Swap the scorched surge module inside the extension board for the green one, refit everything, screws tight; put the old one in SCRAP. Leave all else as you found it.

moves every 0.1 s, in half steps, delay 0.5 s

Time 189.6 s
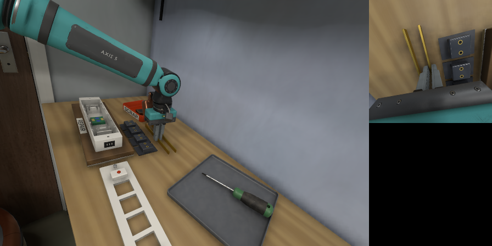C527 R489597392500600500418500443008

hold
R498498499
hold
hold
hold
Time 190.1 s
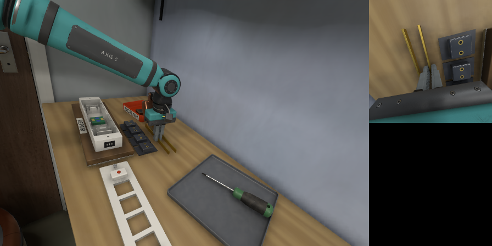C527 R489598392500600500418500443003

R498490499
R498482499
R498466499
R498450499
R494426498
R486408500
R458400500
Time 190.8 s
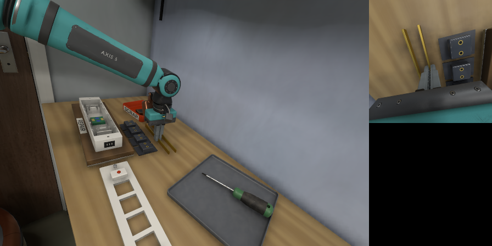C527 R489597392500600500418500443003

R430406503
R397430504
R377456505
R367478505500500500500
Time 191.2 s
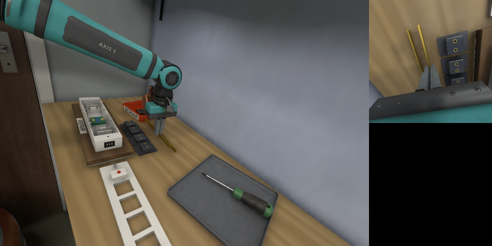C527 R488589392500600500418500443003

R362490506
R362496506
R362500506
R367506505
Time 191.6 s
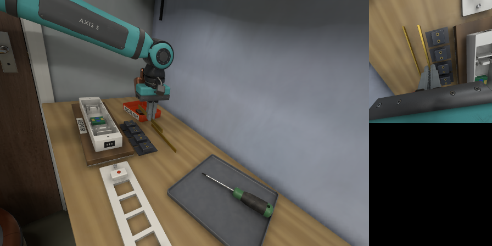C527 R477575393500600500418500443003

R377512505
R406522503
R438528501
R468528500
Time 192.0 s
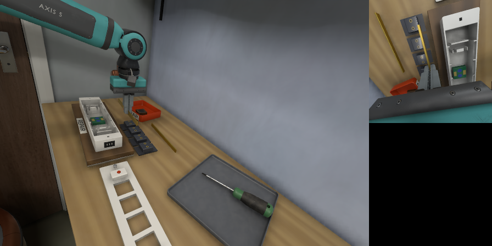C527 R455574394501600500418500443003

R488520499
R496512499
R498504499
R498502499
